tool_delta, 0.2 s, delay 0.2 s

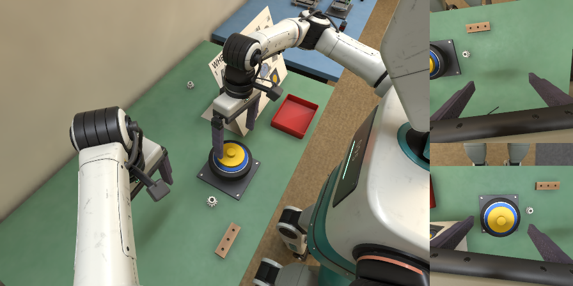R 58 550 396, 2 99 -10, -66 -7 -75, 128. L -143 510 191, 0 100 0, -50 0 -87, 128. Base. Camera 730, 0 82 57, 100 0 0

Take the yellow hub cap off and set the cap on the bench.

R494507500507491497500 L500500501 B500500500
